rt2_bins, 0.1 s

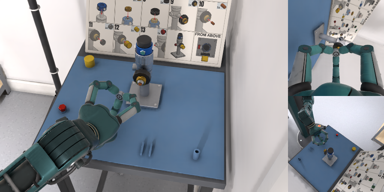R 468 -193 92, 97 -19 -14, 9 -23 97, 17, tips 0 -17 136, 15 9 136, -14 8 136. Base. Camera 14 -358 613, 65 16 -74, 23 -97 -1

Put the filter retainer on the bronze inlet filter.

0 131 121 129 110 124 142 250 128 128 128 128 128 128 128 128 128 128 128 128
